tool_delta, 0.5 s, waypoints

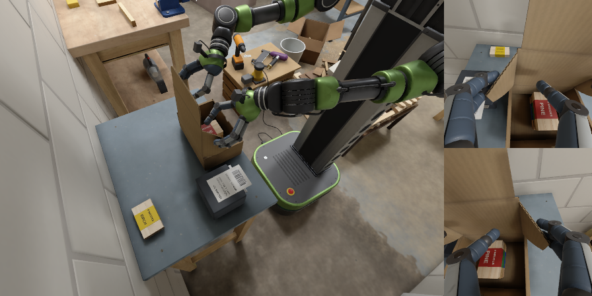R -102 478 515, -69 56 -46, -54 2 84, 62, tips 0 -40 145, 12 38 147, -12 41 147. L -11 479 352, -75 56 -35, -43 -2 90, 62, tips 0 40 146, 12 -38 147, -12 -41 147. Base. Camera 662, 2 85 53, 100 -2 0

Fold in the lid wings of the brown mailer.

R492472490536499476497t500499500i500500500m500494499 L493528490463499525497t500500500i500500500m500507500 B500500500
